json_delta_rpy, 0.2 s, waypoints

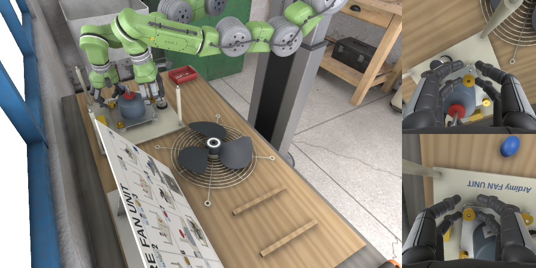R 700 -175 59, 0 -17 -99, -100 1 0, 28, tips 18 -22 147, 18 22 146, -18 23 147, -18 -22 147. L 582 -8 119, -17 5 -98, 58 81 -6, 20, tips 18 18 146, 18 -18 147, -18 -19 146, -18 19 147. Base. Camera 873 660 630, -42 -58 -69, -81 58 1

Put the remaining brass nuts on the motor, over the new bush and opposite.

{"right": {"position": {"x": -0.1, "y": -0.2, "z": 0.0}, "thumb": {"thumb_x": 0.0, "thumb_y": -0.1, "thumb_z": 0.0}, "index": {"index_x": 0.0, "index_y": 0.1, "index_z": -0.1}, "middle": {"middle_x": 0.0, "middle_y": -0.1, "middle_z": 0.0}, "ring": {"ring_x": 0.0, "ring_y": 0.6, "ring_z": -0.1}}, "left": {"position": {"x": 0.0, "y": 0.0, "z": 0.2}, "grip": 0.17, "thumb": {"thumb_x": 0.0, "thumb_y": 0.1, "thumb_z": 0.0}, "index": {"index_x": 0.0, "index_y": -0.3, "index_z": 0.1}, "middle": {"middle_x": 0.0, "middle_y": 2.4, "middle_z": -0.7}, "ring": {"ring_x": 0.0, "ring_y": -2.8, "ring_z": -0.8}}, "base": {"forward": -0.1, "left": 0.0, "turn_left": 0.0}}
